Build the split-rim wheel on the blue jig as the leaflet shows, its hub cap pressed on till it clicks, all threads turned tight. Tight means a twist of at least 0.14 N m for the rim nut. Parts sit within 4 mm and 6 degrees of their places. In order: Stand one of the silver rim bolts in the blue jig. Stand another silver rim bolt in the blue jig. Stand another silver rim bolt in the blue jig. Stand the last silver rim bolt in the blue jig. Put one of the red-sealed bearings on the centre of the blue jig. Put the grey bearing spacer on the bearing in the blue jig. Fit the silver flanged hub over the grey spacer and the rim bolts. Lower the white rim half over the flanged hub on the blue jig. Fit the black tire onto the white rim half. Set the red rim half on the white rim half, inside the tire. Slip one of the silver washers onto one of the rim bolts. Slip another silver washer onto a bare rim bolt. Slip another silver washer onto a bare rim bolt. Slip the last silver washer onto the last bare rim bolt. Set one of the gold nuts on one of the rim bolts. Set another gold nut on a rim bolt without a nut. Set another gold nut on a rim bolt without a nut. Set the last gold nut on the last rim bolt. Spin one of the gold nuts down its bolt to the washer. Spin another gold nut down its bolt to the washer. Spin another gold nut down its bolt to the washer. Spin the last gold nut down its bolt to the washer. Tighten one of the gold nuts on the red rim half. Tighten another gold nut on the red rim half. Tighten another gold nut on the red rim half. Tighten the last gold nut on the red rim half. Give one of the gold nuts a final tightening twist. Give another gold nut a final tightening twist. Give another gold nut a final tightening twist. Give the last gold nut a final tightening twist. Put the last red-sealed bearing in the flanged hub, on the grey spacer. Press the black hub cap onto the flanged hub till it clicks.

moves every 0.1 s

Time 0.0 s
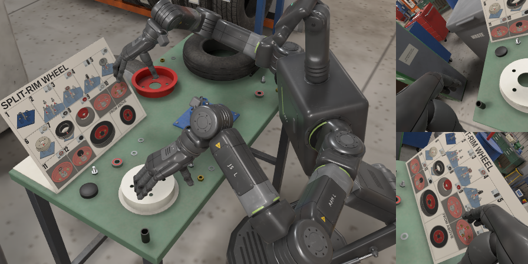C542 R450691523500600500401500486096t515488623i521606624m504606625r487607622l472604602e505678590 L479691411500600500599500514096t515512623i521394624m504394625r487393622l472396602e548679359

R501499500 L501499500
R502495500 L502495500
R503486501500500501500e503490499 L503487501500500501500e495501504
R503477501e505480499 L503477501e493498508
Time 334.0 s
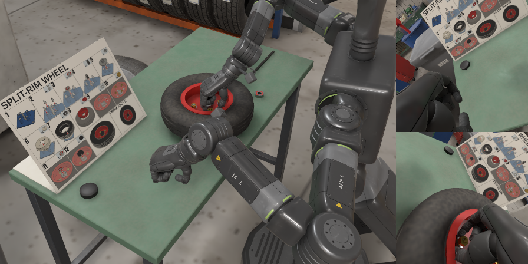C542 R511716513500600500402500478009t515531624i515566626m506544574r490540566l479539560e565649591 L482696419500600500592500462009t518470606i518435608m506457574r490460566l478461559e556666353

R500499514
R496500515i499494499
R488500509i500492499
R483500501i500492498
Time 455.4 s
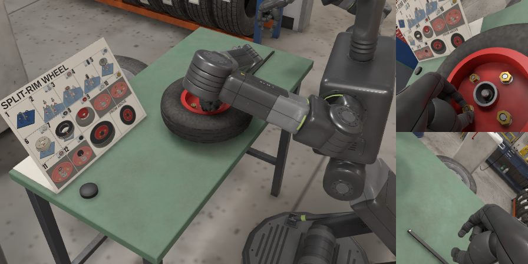C542 R564696612500600500408500538010t515529624i515564625m507543574r490541566l479539560e659677608 L508717514500600500600500508003t521466624i516442625m507455563r490457556l478458551e504640449

L499500501501510500500
Lt491463480
hold
hold
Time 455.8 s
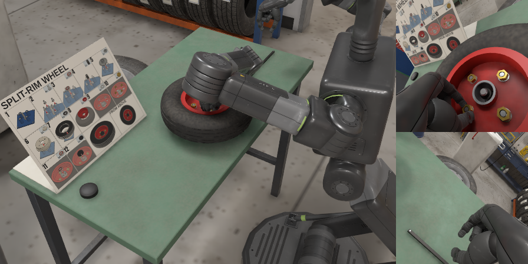C542 R564696612500600500408500538010t515529624i515564625m507543574r490541566l479539560e659677608 L508717514500600500600500502003t521466624i516441625m507455563r490457556l478458551e503640447

Lt490463480i508540475
L499500499500500500500
hold
hold
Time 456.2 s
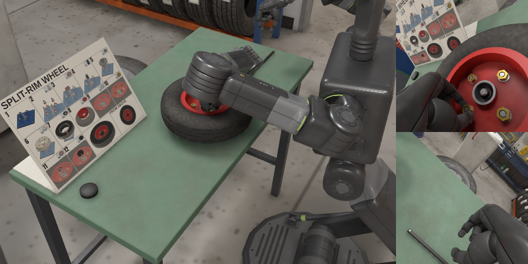C542 R564696612500600500408500538010t515529624i515564625m507543574r490541566l479539560e659677608 L508717514500600500600500503003t520466624i516441625m507455563r490457556l478458551e503640447

hold
L499499499500500500500
hold
hold
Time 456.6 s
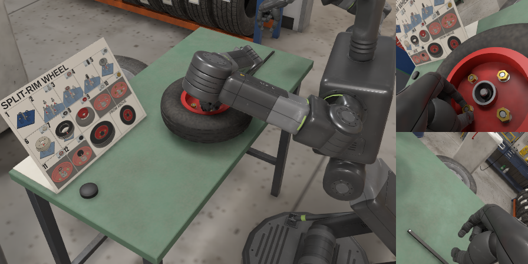C542 R564696612500600500408500538010t515529624i515564625m507543574r490541566l479539560e659677608 L508717514500600500600500503003t520466624i516441625m507455563r490457556l478458551e503640448

hold
hold
L500499499500500500500
hold
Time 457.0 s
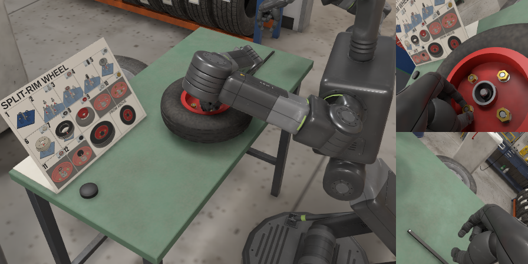C542 R564696612500600500408500538010t515529624i515564625m507543574r490541566l479539560e659677608 L508717514499600499600501504003t519466624i516441625m507455563r490457556l478458551e503640448

Lt491463480
hold
Lt497478491i505527487
L499500499501503499500t499496499i501505499
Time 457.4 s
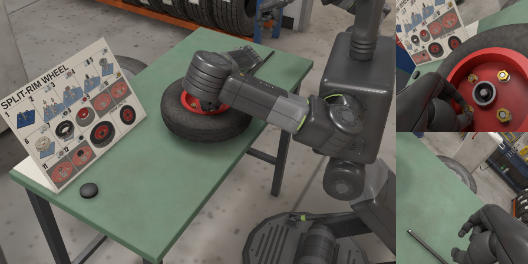C542 R564696612500600500408500538010t515529624i515564625m507543574r490541566l479539560e659677608 L508717514499600499600501504004t519467624i516441625m507455563r490457556l478458551e503640448

L499500500501504499500t500501500i500499500
Li500498500
Lt499501500i500498500
Lt499501500i500498500
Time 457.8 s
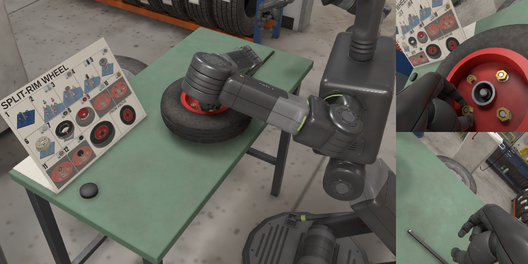C542 R564696612500600500408500538010t515529624i515564625m507543574r490541566l479539560e659677608 L508717514500600500600500501008t520470624i516439625m507455563r490457556l478458551e503640447

Lt499503500i499496500
Lt499503499
Lt499501499i499496500
hold
Lt500499500
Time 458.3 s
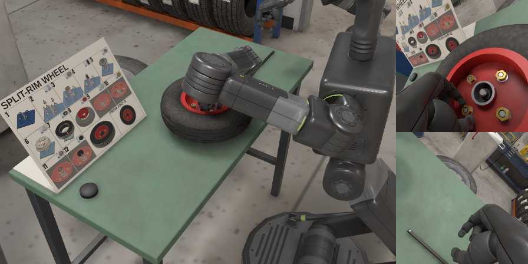C542 R564696612500600500408500538010t515529624i515564625m507543574r490541566l479539560e659677608 L508717514500600500600500501011t518472623i515435625m507455563r490457556l478458551e503640447

hold
hold
L499488503500497500500
L498477509500494500500i500499500
L496478518500488500500t499500500i500501500m500500502r500501502l500501501
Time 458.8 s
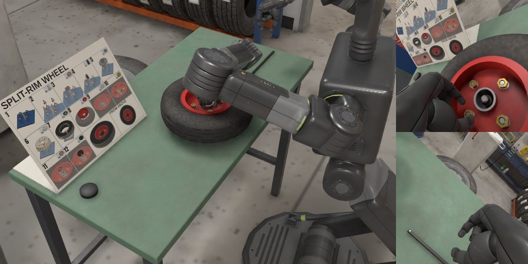C542 R564696612500600500408500538010t515529624i515564625m507543574r490541566l479539560e659677608 L507712517500600500600500507012t519471624i515434625m507455563r490457556l478459551e504638448

L495488524500483500500t496501501m500502511r500503510l501502509
L494494527500481500500t497495499i501507498m500502510r500502508l501502508
L494495528500480500500t498500500i500502499m499500508r500501507l501501506e513504538
L494495527501480500500i500499501m500500502r500500502l500500502e512508535
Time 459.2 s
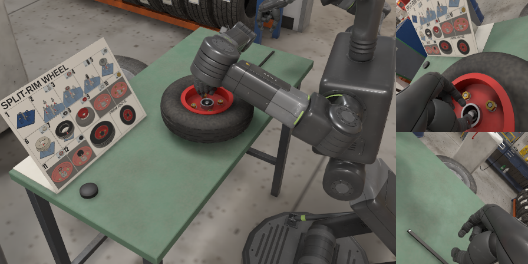C542 R564696612500600500408500538010t515529624i515564625m507543574r490541566l479539560e658677608 L505709529500600500594500535007t515470623i515438624m506457573r490460565l479461559e508639462

L494498526501481500500t500502501m500500501e509519534
L495508520500486500500t500501501e505529528
L497519512500492500500e501532519
L499515505500496501500e500522510
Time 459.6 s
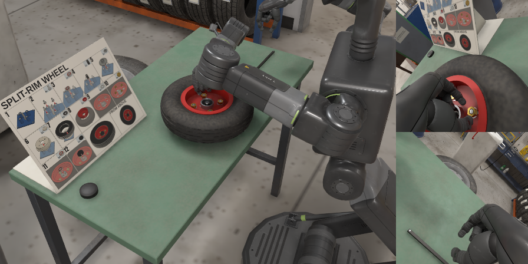C542 R564696612500600500408500538010t515529624i515564625m507543574r490541566l479539560e659676608 L503714536501600500586499551010t515472625i515435626m507457574r490460566l479461560e510649473

Le500509503
L500499499
hold
hold
